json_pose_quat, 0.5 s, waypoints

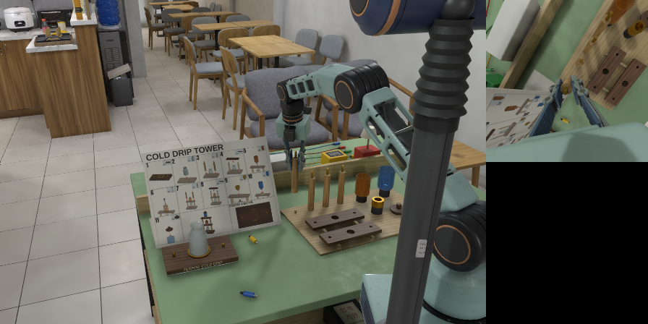R 655 278 196, 24 -8 -97, -34 -94 0, 21. Base. Camera -659 359 805, 91 6 -41, 6 -100 -2
{"arm": {"position": [0.655, 0.278, 0.196], "rotation": [0.021, 0.977, -0.170, 0.125], "gripper": 0.021}, "base": [0.000, 0.000, 0.000]}

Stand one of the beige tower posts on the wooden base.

{"arm": {"position": [0.591, 0.364, 0.290], "rotation": [0.010, 0.990, -0.069, 0.127], "gripper": 0.011}}
